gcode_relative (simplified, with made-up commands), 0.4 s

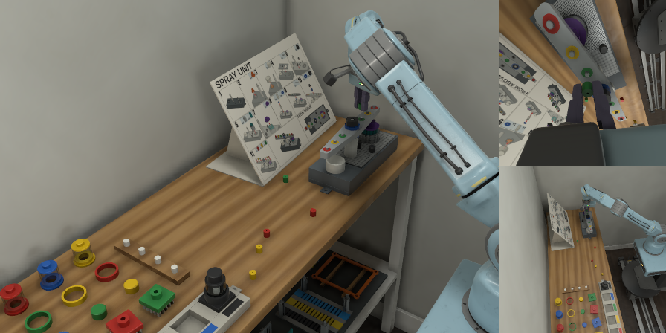R 565 -354 175, 1 1 -100, -94 33 -1, 14. Base. Camera -19 835 807, 53 -66 -53, -79 -61 -4

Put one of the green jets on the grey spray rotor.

G91 G1 X-0.7 Y-2.1 Z-13.2 A0.1 B0.0 C0.3 S0.0
